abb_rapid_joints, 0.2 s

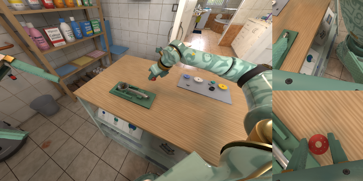R joints 83 68 -65 118 -141 93 14, 553 -325 97, 47 4 -88, 10 -100 1, 37. L joints 84 43 -37 117 -86 106 -95, 386 99 279, -30 -75 -60, -70 59 -40, 110. Torso joints 218. Base. Camera 194 -36 433, 63 -31 -71, -44 -90 0
T_ROB_R: MoveAbsJ [83.4,68.5,-64.8,117.6,-140.6,93.4,14.1], vmax, fine, tool0;
T_ROB_R: g_MoveTo 37.3;
T_ROB_L: MoveAbsJ [83.5,43.5,-37.1,116.6,-85.9,105.8,-94.9], vmax, fine, tool0;
T_ROB_L: g_MoveTo 110.0;
Set_torso [217.5];
Set_base [0.0,0.0,0.0];

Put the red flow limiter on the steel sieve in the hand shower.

T_ROB_R: MoveAbsJ [85.2,60.0,-66.2,114.9,-142.8,95.5,12.8], vmax, fine, tool0;
T_ROB_R: g_MoveTo 31.2;
T_ROB_L: MoveAbsJ [83.5,43.5,-37.0,116.6,-85.8,105.8,-94.9], vmax, fine, tool0;
Set_base [0.1,0.1,0.0];
